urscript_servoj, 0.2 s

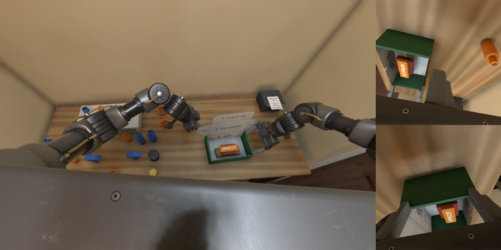R joints 50 47 -86 77 -52 8 12, 436 -298 82, -10 47 -88, -98 -20 0, 100. L joints 40 12 -58 85 -68 -36 52, 471 -20 152, 10 -46 -88, 98 21 0, 0. Torso joints 917. Base. Head 4 62. Camera 111 5 834, 47 3 -88, 7 -100 0
servoj([0.8714, 0.8144, -1.4974, 1.3498, -0.9140, 0.1427, 0.2015]) # right
rq_move(24) # right
servoj([0.7056, 0.2166, -1.0162, 1.4870, -1.1798, -0.6331, 0.9094]) # left
rq_move(255) # left
set_torso([0.917])
set_base([0.000, 0.000, 0.0000])
set_head([0.0709, 1.0835])

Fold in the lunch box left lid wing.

servoj([0.8630, 0.8029, -1.5044, 1.3335, -0.9036, 0.1304, 0.1950]) # right
rq_move(23) # right
servoj([0.7105, 0.2105, -1.0169, 1.4744, -1.1793, -0.6300, 0.9059]) # left
rq_move(252) # left
set_base([0.000, 0.000, -0.0006])
set_head([0.0693, 1.0835])
